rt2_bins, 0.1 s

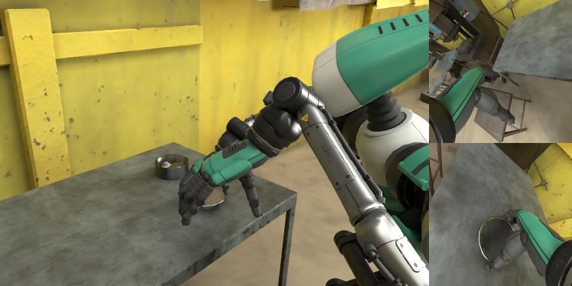R 543 -245 627, 2 -4 -100, 93 36 1, 96, tips 14 -19 119, 21 113 120, 3 115 120, -13 112 119, -28 107 100. L 523 180 847, 0 0 -100, -100 0 0, 96, tips 15 12 123, 21 -106 124, 4 -106 125, -13 -107 122, -28 -104 102. Camera 563 713 1185, -4 -93 -37, -100 3 2

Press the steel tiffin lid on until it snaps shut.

0 129 126 139 128 127 126 0 128 128 128 128 128 128 128 128 128 128 128 128 128 128 128 128 128 128 128 128 128 0 128 128 128 128 128 128 128 128 128 128 128 128 128 128 128
